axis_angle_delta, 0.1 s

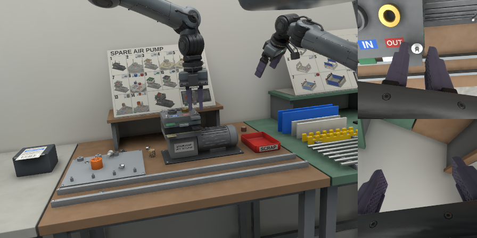R 416 -288 1135, 60 -8 -79, -17 96 -23, 94. L 370 90 1053, 1 0 -100, -57 -82 0, 26. Base. Camera -494 618 1268, 86 -45 -24, -49 -87 -9

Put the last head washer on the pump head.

right position: 0.0 0.0 0.0
left position: 0.0 0.1 0.0
base: 0.2 1.1 -2.7
